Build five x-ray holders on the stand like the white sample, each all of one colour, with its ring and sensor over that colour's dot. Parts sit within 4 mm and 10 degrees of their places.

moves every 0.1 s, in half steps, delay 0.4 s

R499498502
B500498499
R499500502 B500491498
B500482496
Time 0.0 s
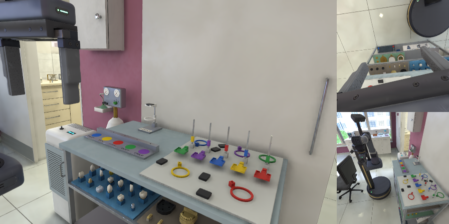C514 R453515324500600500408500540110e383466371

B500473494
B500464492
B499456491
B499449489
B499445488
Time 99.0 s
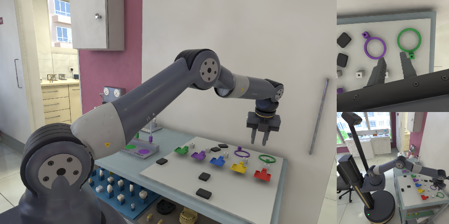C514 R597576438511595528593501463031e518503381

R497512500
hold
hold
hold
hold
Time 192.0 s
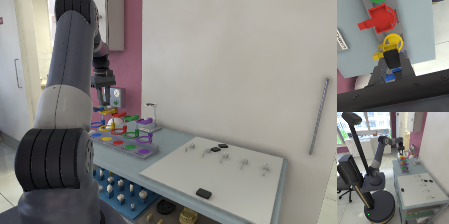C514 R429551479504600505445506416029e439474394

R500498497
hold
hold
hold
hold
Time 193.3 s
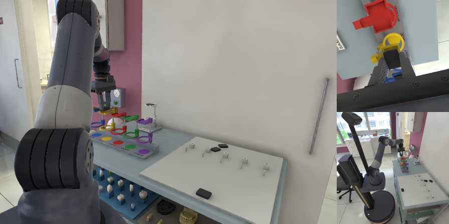C514 R429556479503600507445507417029e440474394

R500506497
hold
hold
R502498499500500500515
hold
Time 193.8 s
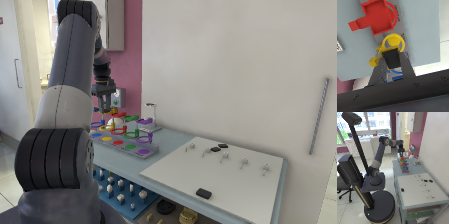C514 R429559479503600507445507417029e440475395

hold
hold
hold
hold
R500484497
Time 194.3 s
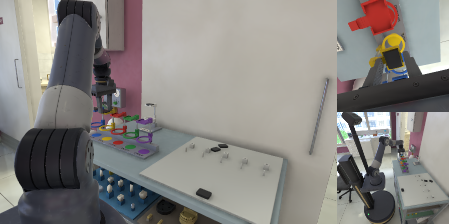C514 R429559479503600507445507417044e440475395

R503466497
R516452494500506500500
R535446491500512500500
R565456489500524500500
R592470487498534501500
R616488481498546501500
R628500479498552501500
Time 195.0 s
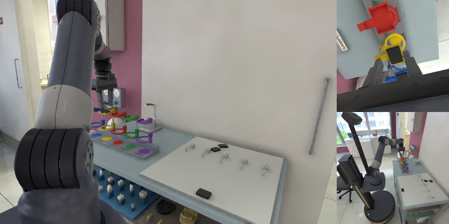C514 R431551479503600507443507418044e441474393

R633508480498556501500
R635514478498558501500
R632518478498560501500
R632522478498562501500
R629524481498560501500
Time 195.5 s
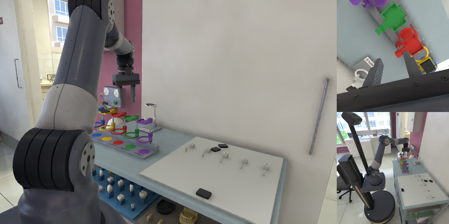C514 R460547475504600504416506446044e451470389

R629524481500560500500
R629528478500562500500
R628528479500560500500
R630532479501560502500
R625534479501558502500
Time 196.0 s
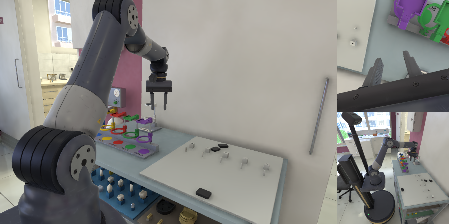C514 R500553469503600501400503507044e468474391

R625538479500556500500
R623544480500554500500
R612552482501548502500
R592558484501540502500
R566566488502526499500
